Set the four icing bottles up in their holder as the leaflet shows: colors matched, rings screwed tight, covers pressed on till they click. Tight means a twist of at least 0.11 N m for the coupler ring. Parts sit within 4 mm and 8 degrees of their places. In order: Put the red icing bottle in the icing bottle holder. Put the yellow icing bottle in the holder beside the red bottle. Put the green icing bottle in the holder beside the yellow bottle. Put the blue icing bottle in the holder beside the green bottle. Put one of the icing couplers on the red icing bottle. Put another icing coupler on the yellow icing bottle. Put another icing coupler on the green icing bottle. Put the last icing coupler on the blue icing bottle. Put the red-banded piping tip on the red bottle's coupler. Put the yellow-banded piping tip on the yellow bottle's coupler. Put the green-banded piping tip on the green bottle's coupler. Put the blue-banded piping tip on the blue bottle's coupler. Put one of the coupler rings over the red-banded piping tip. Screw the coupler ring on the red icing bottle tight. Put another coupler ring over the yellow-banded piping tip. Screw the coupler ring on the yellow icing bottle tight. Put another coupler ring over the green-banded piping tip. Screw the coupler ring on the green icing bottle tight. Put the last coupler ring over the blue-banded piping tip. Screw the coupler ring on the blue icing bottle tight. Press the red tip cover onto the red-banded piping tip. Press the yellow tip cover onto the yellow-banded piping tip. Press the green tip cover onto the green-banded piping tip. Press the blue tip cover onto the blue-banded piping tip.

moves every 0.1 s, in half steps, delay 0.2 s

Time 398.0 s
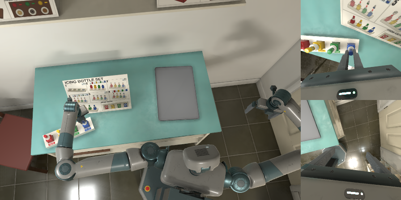C568 R674832362500600500596500472128e725792300 L402878367500600500582500558018e406808282

hold
L502502499
L502506499500500500511
hold
hold
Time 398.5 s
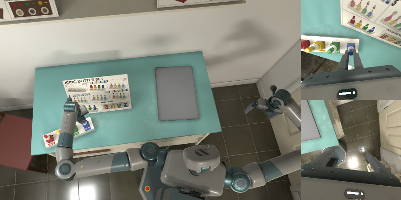C568 R674832362500600500596500472128e725792300 L402878367500600500582500558021e406808282

hold
L500496497
L500486497
L502470496500500500540
L501442492500500500540
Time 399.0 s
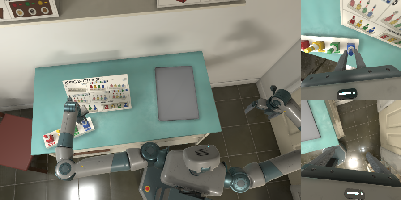C568 R674832362500600500596500472128e725792300 L402878367500600500582500558029e406808282

L504420482500500500540e503492488
L507410460500500500515
L512414436
L515428412
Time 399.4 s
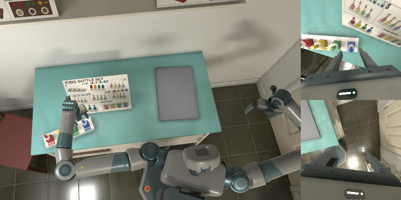C568 R674832362500600500596500472128e725792300 L403867364500600500582500558069e407807280

L516442401
L516460401
L515474412e528502424
L512484432e523506441
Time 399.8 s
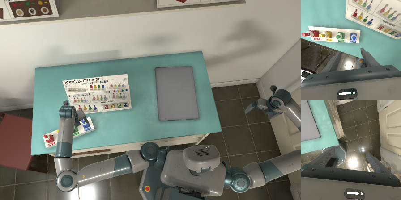C568 R674832362500600500596500472128e725792300 L405857351500600500582500558080e410804269

L508490454e516506461
L505494474e511496477
Le504496492
hold
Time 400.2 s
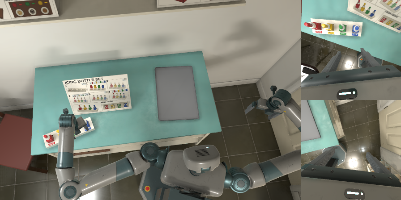C568 R674832362500600500596500472128e725792300 L406854340500600500582500558080e414804258

hold
hold
hold
hold
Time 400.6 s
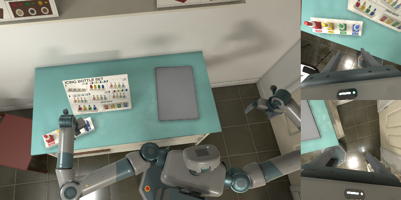C568 R674832362500600500596500472128e725792300 L407854340500600500582500558080e415804257

L499498496
hold
hold
hold
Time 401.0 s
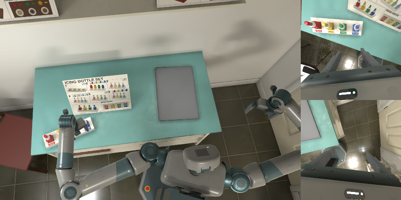C568 R674832362500600500596500472128e725792300 L407854339500600500582500558080e415804257

done
